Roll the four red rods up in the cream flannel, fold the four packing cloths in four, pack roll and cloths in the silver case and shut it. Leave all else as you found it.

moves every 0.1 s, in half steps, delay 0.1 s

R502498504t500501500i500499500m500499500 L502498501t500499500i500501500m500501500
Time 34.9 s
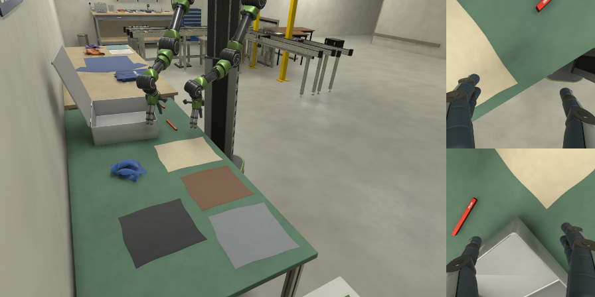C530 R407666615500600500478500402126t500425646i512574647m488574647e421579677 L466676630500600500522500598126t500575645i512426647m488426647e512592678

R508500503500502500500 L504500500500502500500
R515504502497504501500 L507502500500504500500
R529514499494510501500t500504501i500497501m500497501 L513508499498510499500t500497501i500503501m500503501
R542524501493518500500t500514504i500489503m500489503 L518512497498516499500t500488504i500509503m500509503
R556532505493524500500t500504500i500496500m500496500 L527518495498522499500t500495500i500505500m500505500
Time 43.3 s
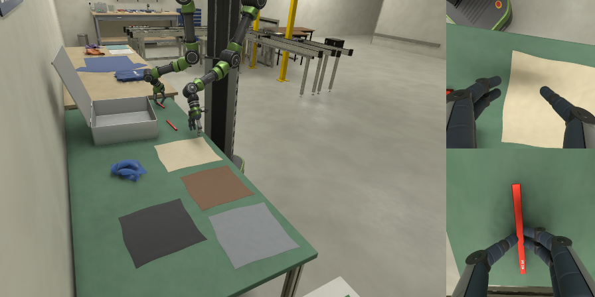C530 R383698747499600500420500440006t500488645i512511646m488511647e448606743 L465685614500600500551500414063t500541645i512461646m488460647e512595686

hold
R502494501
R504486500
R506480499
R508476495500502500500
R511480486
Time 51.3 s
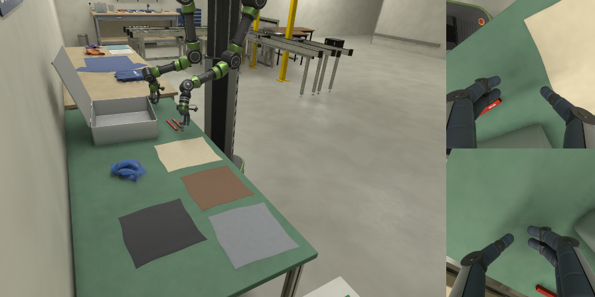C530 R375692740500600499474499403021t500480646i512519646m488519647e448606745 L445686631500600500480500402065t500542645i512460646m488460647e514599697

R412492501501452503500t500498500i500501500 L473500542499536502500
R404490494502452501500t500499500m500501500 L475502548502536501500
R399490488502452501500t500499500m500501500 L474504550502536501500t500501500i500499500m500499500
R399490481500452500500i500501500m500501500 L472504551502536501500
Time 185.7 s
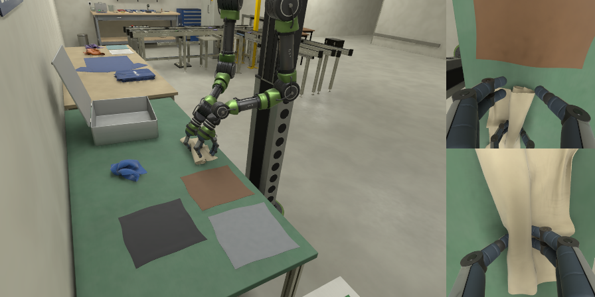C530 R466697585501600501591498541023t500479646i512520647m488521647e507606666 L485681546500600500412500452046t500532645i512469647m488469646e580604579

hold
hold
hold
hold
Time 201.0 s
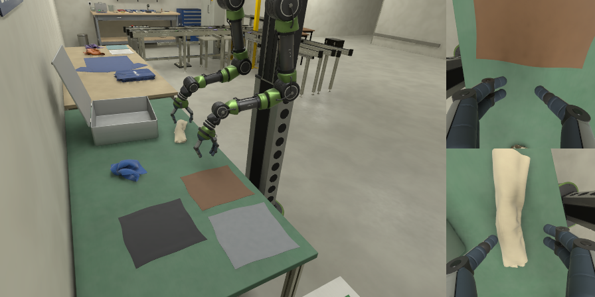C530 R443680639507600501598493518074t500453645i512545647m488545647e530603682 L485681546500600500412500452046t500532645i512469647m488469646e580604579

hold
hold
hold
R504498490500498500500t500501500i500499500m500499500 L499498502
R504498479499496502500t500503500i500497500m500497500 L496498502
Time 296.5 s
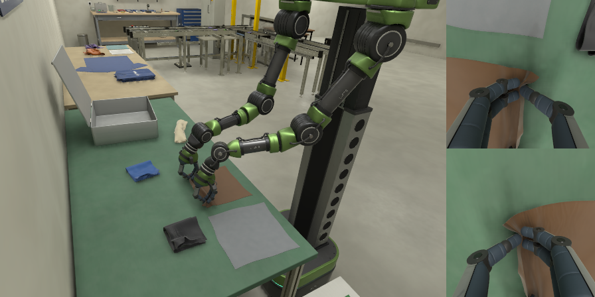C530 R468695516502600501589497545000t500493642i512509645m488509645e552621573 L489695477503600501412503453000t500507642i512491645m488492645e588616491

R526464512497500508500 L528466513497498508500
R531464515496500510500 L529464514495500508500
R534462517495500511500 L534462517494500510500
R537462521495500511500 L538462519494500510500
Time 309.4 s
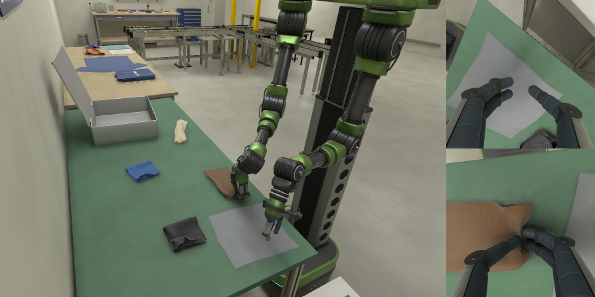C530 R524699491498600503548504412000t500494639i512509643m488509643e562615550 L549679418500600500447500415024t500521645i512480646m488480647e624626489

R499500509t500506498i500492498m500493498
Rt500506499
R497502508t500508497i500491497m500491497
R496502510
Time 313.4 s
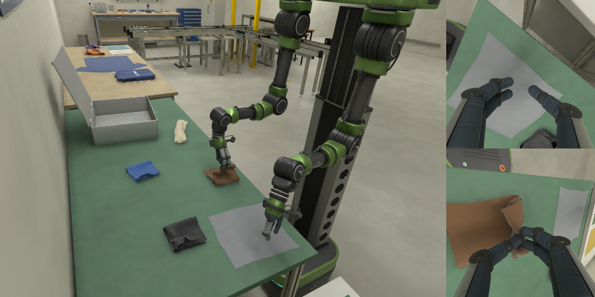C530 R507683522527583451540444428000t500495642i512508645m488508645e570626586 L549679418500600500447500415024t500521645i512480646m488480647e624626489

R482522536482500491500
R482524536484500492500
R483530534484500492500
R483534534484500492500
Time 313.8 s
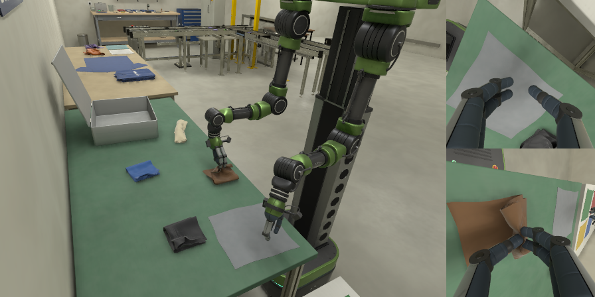C530 R504686528531575442536434434000t500495642i512508645m488508645e569626587 L549679418500600500447500415024t500521645i512480646m488480647e624626489

R484534533485500493500
R485532531487500494500
R490526524492500495500
R493520519495500497500
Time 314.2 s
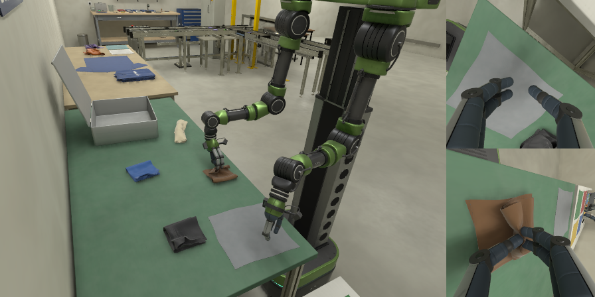C530 R501692533535569436533427440000t500495642i512508645m488508645e567625588 L549679418500600500447500415024t500521645i512480646m488480647e624626489

hold
hold
hold
hold
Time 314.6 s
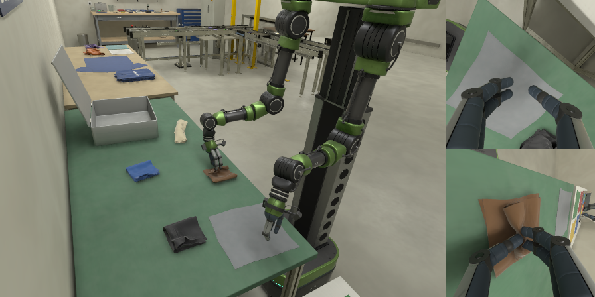C530 R500694534535567435532426441000t500495642i512508645m488508645e566625588 L549679418500600500447500415024t500521645i512480646m488480647e624626489

R503498499t500510495i500488495m500489495
R504496498t500501499i500496498m500497498
R503492495502500501500t500491503i500505501m500506501
R503490495503500502500t500487504i500509501m500509501
R503490495505500503500t500486504i500510501m500510502
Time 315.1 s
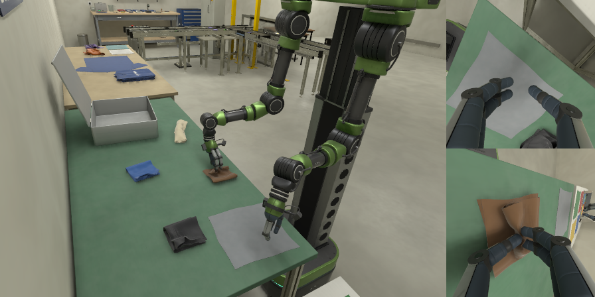C530 R500693534535568436533427440005t500489644i512511646m488512646e567625588 L549679418500600500447500415024t500521645i512480646m488480647e624626489

R504492498507500504500t500492502i500506501m500506501
R502494501510500506500t500498500
R500496507512500507500
R501500510516500508500t500501500
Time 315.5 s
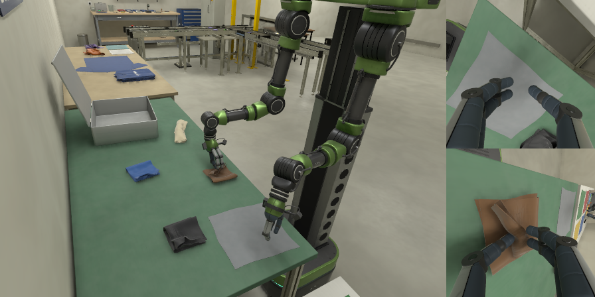C530 R501692534533572439535431437018t500482645i512518647m488517647e568626588 L549679418500600500447500415024t500521645i512480646m488480647e624626489

R500500514520500510500
R501502517525500513500
R501502522526500514500
R501502522526500514500
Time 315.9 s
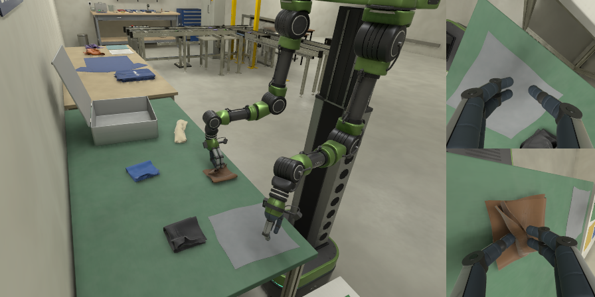C530 R500693537528582449539442428018t500482646i512518647m488517647e570626588 L549679418500600500447500415024t500521645i512480646m488480647e624626489

R499502523526500514500
R499502523525500513500
R499502523525500513500
R500502526525500513500
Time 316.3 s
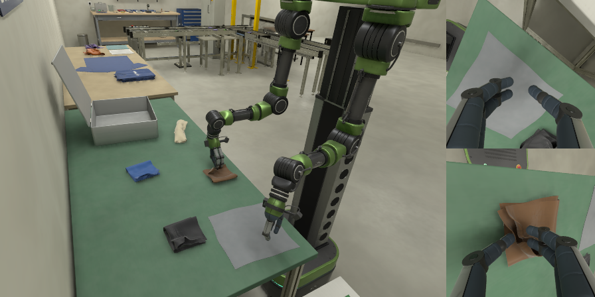C530 R500694541521590462543457421018t500482646i512518647m488517647e572626588 L549679418500600500447500415024t500521645i512480646m488480647e624626489

R499502528525500513500
R499504528523500512500
R497504527523500512500
R496504526523500512500
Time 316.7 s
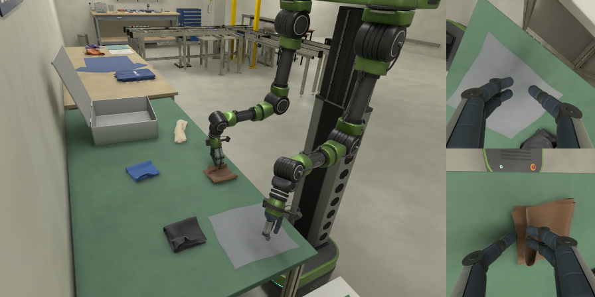C530 R499695545514596475546471416018t500482646i512518647m488517647e573626589 L549679418500600500447500415024t500521645i512480646m488480647e624626489

R494502525521500511500
R492498524520498513500
R492494524519496512500t500499500
R492486524519492512500
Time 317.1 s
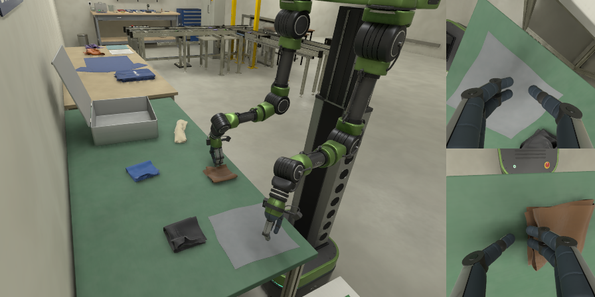C530 R498695549507599487548485414018t500482646i512518647m488517647e574626589 L549679418500600500447500415024t500521645i512480646m488480647e624626489

R492480521517488511500
R494476517514484509500
R497476512512480507500t500499500i500501500m500501500
R497474508508478505500
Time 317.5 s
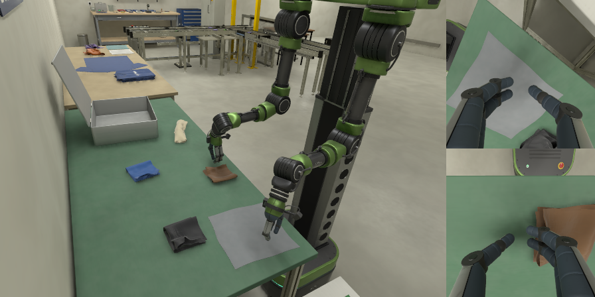C530 R496691553503600495556495417019t500481646i512518647m488518647e575626590 L549679418500600500447500415024t500521645i512480646m488480647e624626489

R497474501507474504500t500499500i500502500m500502500
R494470494503468502500m500501500
R491470492503462502500t500499500m500501500
R489468491501458503500m500501500
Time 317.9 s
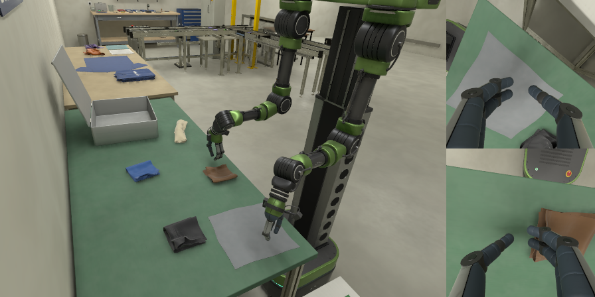C530 R495687552501600499569498428022t500480646i512519647m488519647e577626591 L549679418500600500447500415024t500521645i512480646m488480647e624626489

R488470490501456503500t500499500i500501500
R488472490501458503500t500499500m500501500
R488474490501462503500
R491480492501470503500
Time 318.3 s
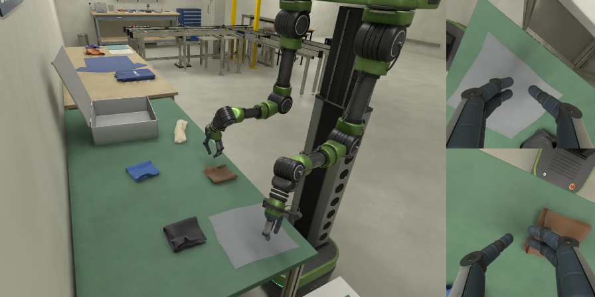C530 R493682550500600500585500447024t500479646i512520647m488520647e578626592 L549679418500600500447500415024t500521645i512480646m488480647e624626489

R494484494502478501500
R497490498500486500500
hold
hold
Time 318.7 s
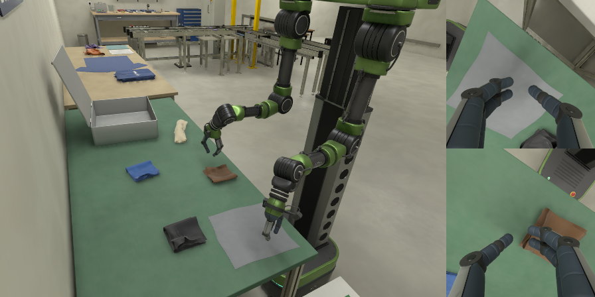C530 R492680549500600500590500455024t500479646i512520647m488520647e578626592 L549679418500600500447500415024t500521645i512480646m488480647e624626489

R502500501
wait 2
B500503500
B500510500
B500521500
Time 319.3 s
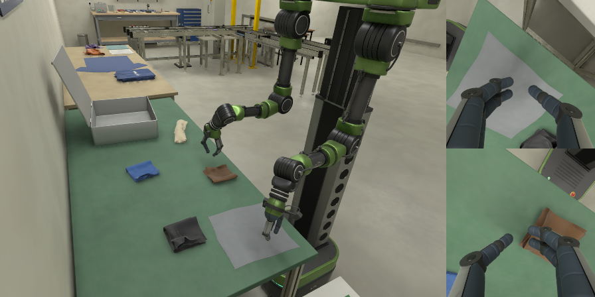C530 R492680549500600500590500456024t500479646i512520647m488520647e579626590 L549679418500600500447500415024t500521645i512480646m488480647e625626487

B500532500
B500542500
B500550501
B500556501
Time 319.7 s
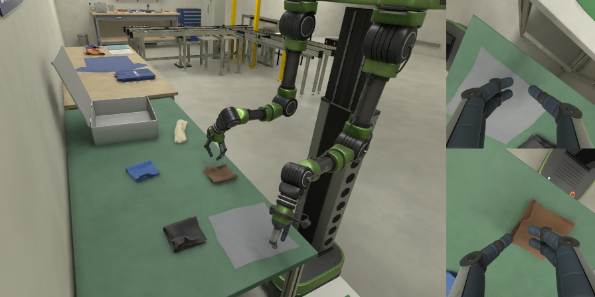C530 R499680536500600500590500456024t500479646i512520647m488520647e587626575 L556679404500600500447500415024t500521645i512480646m488480647e633626472

B500560500
B500562500
B500562500
B500561500
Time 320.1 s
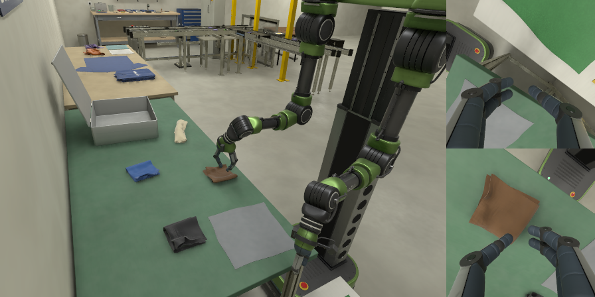C530 R512680512500600500590500456024t500479646i512520647m488520647e600626552 L569679381500600500447500415024t500521645i512480646m488480647e646626449

B500557500
B500552501
B500544501
B500535500
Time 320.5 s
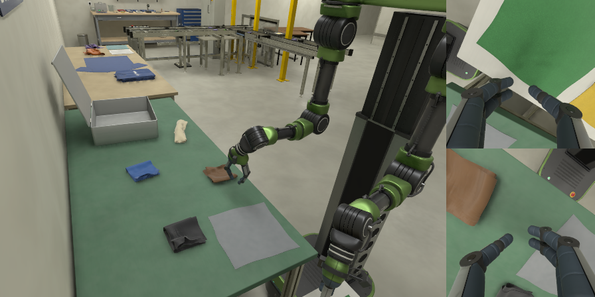C530 R524680490500600500590500456024t500479646i512520647m488520647e611626531 L581679359500600500447500415024t500521645i512480646m488480647e657626429

B500525500
B500515500
hold
hold
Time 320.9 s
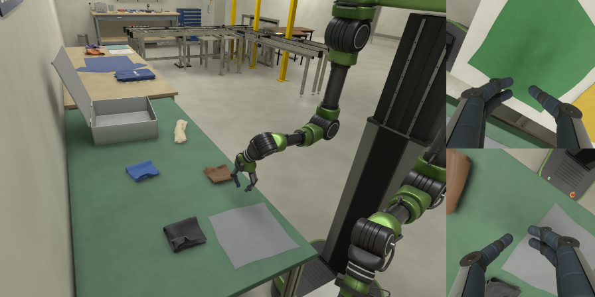C530 R529680482500600500590500456024t500479646i512520647m488520647e615626525 L586679351500600500447500415024t500521645i512480646m488480647e661626422

hold
hold
hold
hold
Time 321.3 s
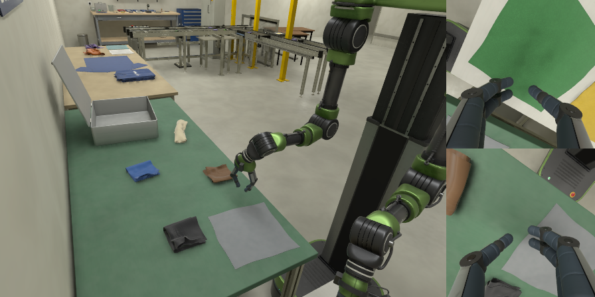C530 R528680483500600500590500456024t500479646i512520647m488520647e615626525 L585679352500600500447500415024t500521645i512480646m488480647e660626422

R501498498 L499500502
R498500496500496500500 L492500509500502500500
R494502494500494500500 L484500518500504500500
R490502489500490500500 L475500524500506500500
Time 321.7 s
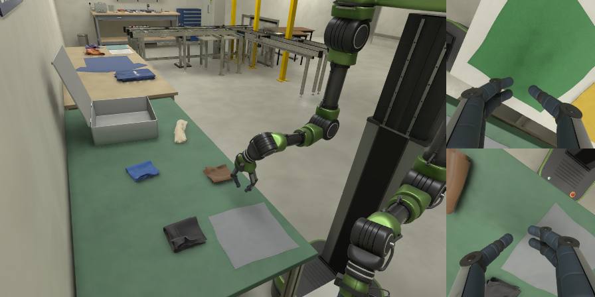C530 R528680482500600500590500457024t500479646i512520647m488520647e614626525 L585679352500600500447500415024t500521645i512480646m488480647e660626422

R486502484500486500500 L466502531500510500500
R483502478500484500500 L458502537502512501500
R479502473498480499500 L450504546502514501500
R477504469498478499500 L442504551503514499500
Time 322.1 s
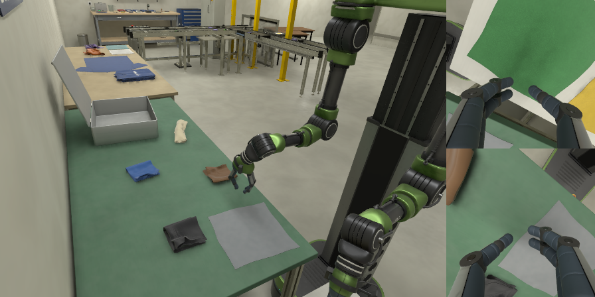C530 R526681479500600500593500464024t500479646i512520647m488520647e612626523 L579679357500600500442501418024t500521645i512480646m488480647e658625422

R474504467498476499500 L436506557501516498500
R472506466498474499500 L431506561500516500500
R470504462500472500500 L426508565500518500500
R470506462500470500500 L422508567502520501500
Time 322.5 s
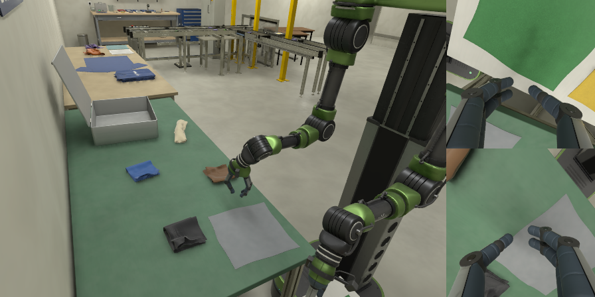C530 R521682473501600500597499477024t500479646i512520647m488520647e607626520 L568681366501600501435501424024t500521645i512480646m488480647e654625421

R467506458500470500500 L420508570503520499500
R467508458498470499500 L419508572503520499500
R466508457498468499500 L419510572502520501500
R466508457498468499500 L416510573502522501500
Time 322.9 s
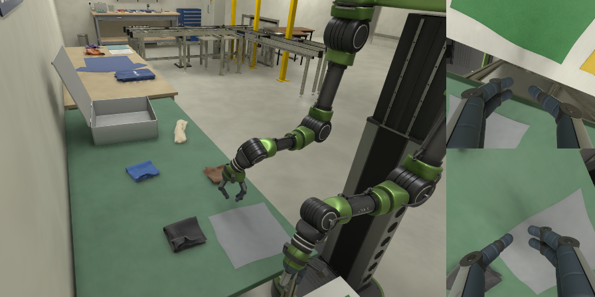C530 R516683466502600500600498495024t500479646i512520647m488520647e601625516 L554682377502600501427503432024t500521645i512480646m488480647e646623420

R467508458498468499500 L417510571502522501500
R467508458500470500500 L420510570501520498500
R469510459500470500500 L424510568501520498500
R471510460500472500500 L425512566500518500500
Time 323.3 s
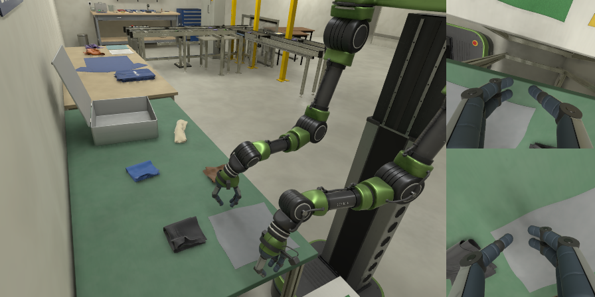C530 R510685459503600501599497513024t500479646i512520647m488520647e595623511 L540685389503600502419503441024t500521645i512480646m488480647e635620420

R471510463498474499500 L430512562502518501500
R475510465498476499500 L435512558502516501500
R477510469500478500500 L441512553502516501500
R479510473500480500500 L448512545502514501500
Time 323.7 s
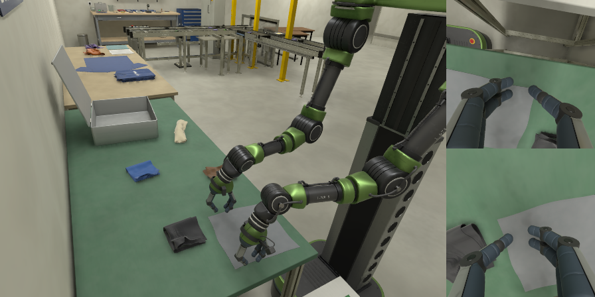C530 R505687453503600501596496528024t500479646i512520647m488520647e589621507 L528687399504600502414504450024t500521645i512480646m488480647e625616421

R484510476500482500500 L457512539502512501500
R486510482500484500500 L465512533500510500500
R491512485 L475514524
R494512491500492500500 L485514516500504500500
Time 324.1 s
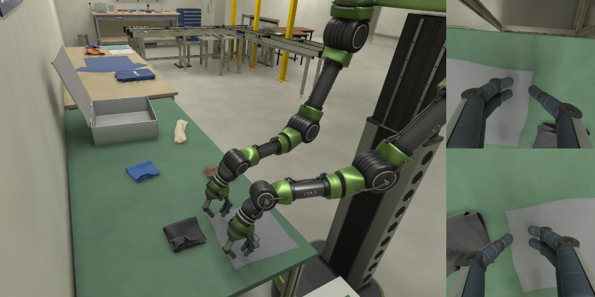C530 R502689449504600502593496538024t500479646i512520647m488520647e585619504 L521689406504600502410504456024t500521645i512480646m488480647e617612422

R499516494 L492516509
R501518498 L498518503
R503522499 L502522501
R502524501 L502526501
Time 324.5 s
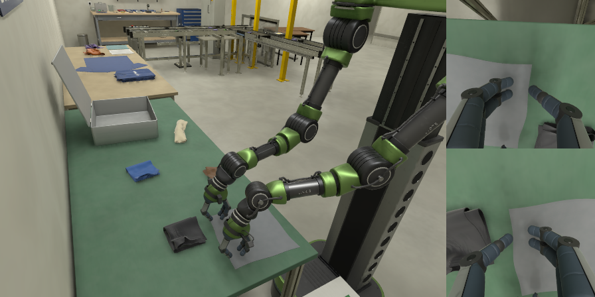C530 R501692448504600502592496540024t500479646i512520647m488520647e584619503 L519693407504600502410505457024t500521645i512480646m488480647e615610422

R502526501 L502528501
R502526501 L502526501
R502522501 L503520499
R503516499 L503514499
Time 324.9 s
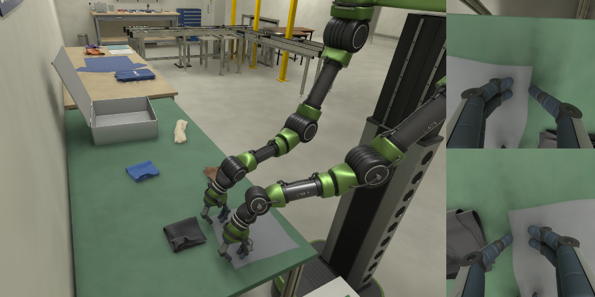C530 R501697448504600502592496540024t500479646i512520647m488520647e583618503 L519697407504600502410505457024t500521645i512480646m488480647e612608422

hold
L504508500
Rt500499500 Lt500502501
hold
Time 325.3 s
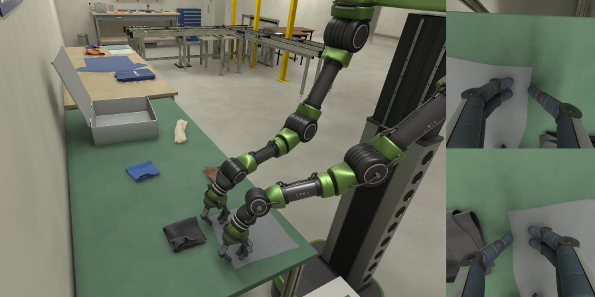C530 R501698448503600502592497540023t500479645i512520647m488520647e583618502 L518698407503600502410504457023t500520645i512480646m488480647e612608422

hold
R506506502t500501500i500497499m500498499 L508508503t500500501i500501499m500502499
Rt500506498i500494498m500495498 Lt500495499i500505499m500506498
R508506503t500512496i500489497m500490497 L510508504t500489496i500510497m500511496
R510506504t500513496i500490497m500490497 L512508503t500488495i500510497m500511497
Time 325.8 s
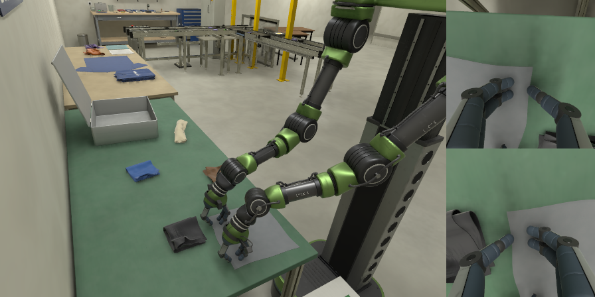C530 R501698448503600502592497540014t500484643i512515645m488516645e583618503 L518698407503600502410504457015t500516644i512484645m488485645e612608422

R510502504t500515494i500488496m500487496 L514506504t500485494i500513496m500512496
R510500504t500513494i500489496m500489496 Lt500488495i500510497m500510497
R510500504t500510496i500490497m500490497 L510502504t500490496i500509497m500508497
L509502501t500491497i500508498m500508498
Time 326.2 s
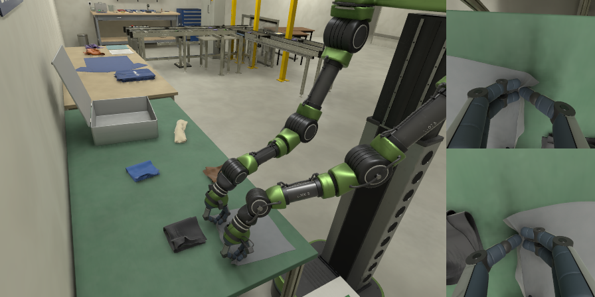C530 R502698448503600502592496540000t500493640i512508643m488509643e584619503 L520699408504600502410504457000t500506640i512492643m488493643e613609422

R508500503t500510496 L511500502
Rm500490497 L511502502i500508497m500508497
R508502503t500511495i500491496m500489496 L512502503t500490496i500509497m500509497
R507502504
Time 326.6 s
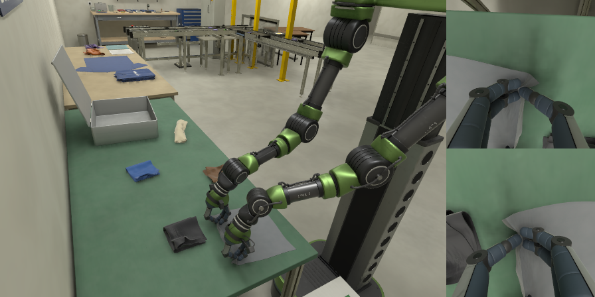C530 R503698448503600502592496540000t500493641i512508644m488509644e585619504 L520698408504600502410504457000t500506641i512492643m488493643e614610423

R507502504i500490496 Li500509497m500510497
Lt500489495i500510496m500510496
hold
Lm500510496
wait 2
R506498502 L509500501
R510492504 L512494503500500500500
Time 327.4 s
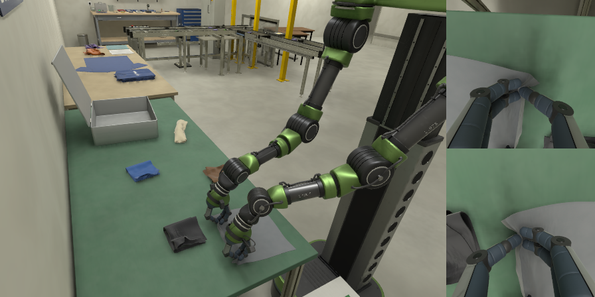C530 R503698449503600502592496540000t500493641i512507644m488509644e585619504 L521698408503600502410504457000t500506641i512493644m488494644e615610423

R513484506499500502500 L516486505499500502500i500510496
R516476508 L518476505
R519468507498500503500t500512495 L520468506498500503500t500488494
R522466509498500503500 L524466508498500503500m500511495
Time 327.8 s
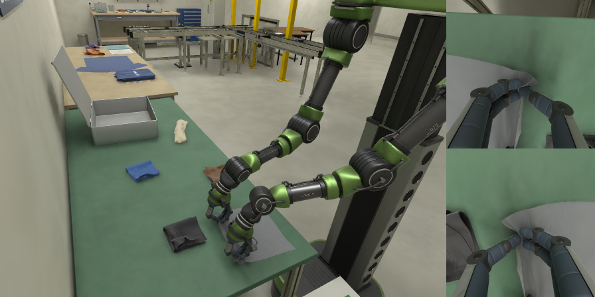C530 R505696450503600501592497540000t500493641i512507644m488509644e589621506 L523696409503600502410503457000t500506641i512493644m488494644e620613424

R526464512498500506500 L527466510497500505500
R528464513497500508500i500490495m500488495 L529466511497500508500
R532462513496500510500 L533462511496500510500
R537462516495500511500t500512494m500487495 L536462513495502511500
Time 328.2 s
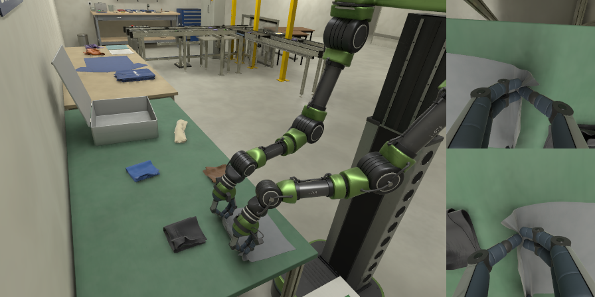C530 R509690451499600500592501540000t500493642i512507644m488510645e595623511 L527690411499600500410499457000t500506641i512493644m488494644e629618425

R541464517494500513500 L538462515494502513500
R541466517493500515500 L540466516493500515500
R541470517492500516500i500489495 L541470514492500516500
R540474518493500519500 L543476515491500518500
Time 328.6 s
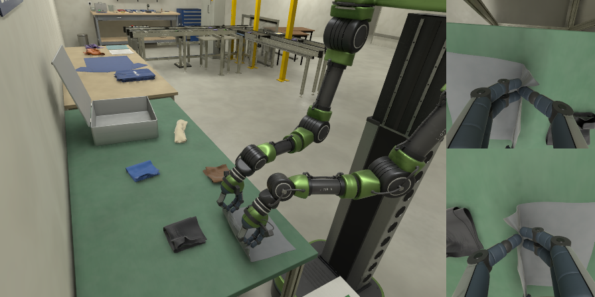C530 R515684454492600496591509540000t500493642i512507644m488509645e605625517 L532684413492600497410491458000t500506641i512493644m488494644e641622427

R540478518492500521500 L541478517490500520500
R543482518491500522500 L541482517489500521500
R543486518491500522500 L543484515491500522500
R543490518491500522500 L543490515491502522500
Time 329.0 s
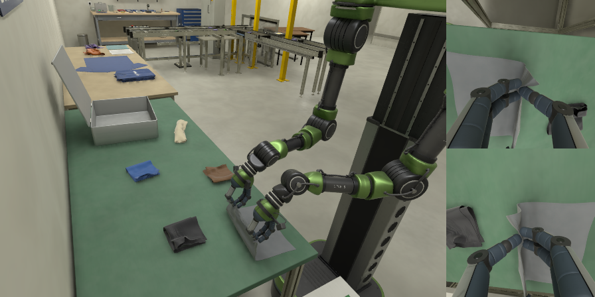C530 R521681456480598491589522539000t500493642i512507644m488509645e615626526 L539681416480598491412478458000t500506641i512493644m488494644e653625428

R543496518491500522500 L543496515491502522500
R543502518491500522500 L541502517489502521500
R542506519491500522500 L543508518489500521500
R542512519491500522500 L543512518491500522500
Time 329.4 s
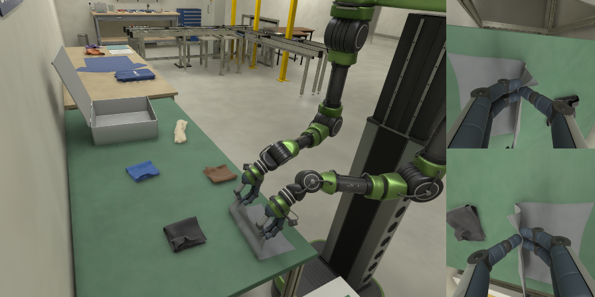C530 R528680459467594486586535537000t500493642i512507644m488509645e624625535 L545680418468594486415465461000t500506641i512493644m488494644e665626428

R542516519491500522500 L543516518491500522500
R543518518492500521500 L541518517492500521500
R541520517493500519500 L540520516491500518500
R540522516492500516500 L538522515491500518500
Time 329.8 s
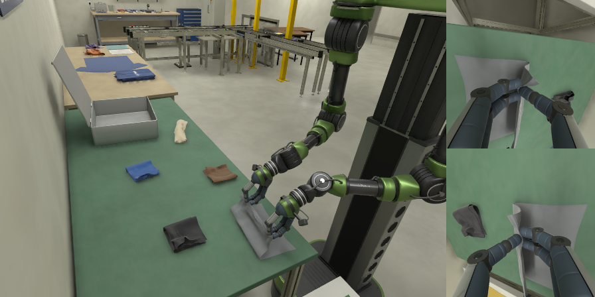C530 R535682462456588481581548535000t500493642i512507644m488509645e630623543 L552683421457588481420453463000t500506641i512493644m488494644e675626427

R537524516492500516500 L536524513492500516500
R537526516493500515500 L537526512493502515500
R537532516493500515500t500513494 L539532513493500515500
R539536517493500515500 L539534513493500515500i500511495
